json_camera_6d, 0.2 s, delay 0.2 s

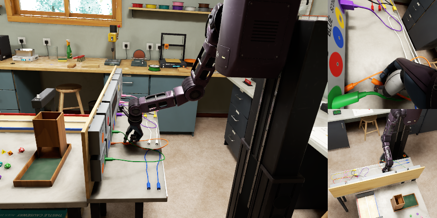R -175 156 1159, -52 85 9, 50 22 83, 11, tips 13 22 104, 13 56 105, 5 36 62, -8 34 55, -18 33 50. Base. Camera 611, 6 -93 -38
{"arm": {"position": [-0.175, 0.156, 1.159], "rotation": [-0.690, -0.476, 0.545, 0.505, 0.223, 0.834], "gripper": 0.011, "thumb": [0.013, 0.022, 0.104], "index": [0.013, 0.056, 0.105], "middle": [0.005, 0.036, 0.062], "ring": [-0.008, 0.034, 0.055], "little": [-0.018, 0.033, 0.050]}, "base": [0.000, 0.000, 0.000]}

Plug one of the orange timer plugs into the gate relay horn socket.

{"arm": {"position": [-0.175, 0.159, 1.158], "rotation": [-0.690, -0.477, 0.545, 0.505, 0.223, 0.834], "gripper": 0.010, "thumb": [0.012, 0.023, 0.105], "index": [0.013, 0.057, 0.105], "middle": [0.005, 0.037, 0.062], "ring": [-0.008, 0.034, 0.055], "little": [-0.017, 0.033, 0.050]}, "base": [0.000, 0.000, 0.000]}
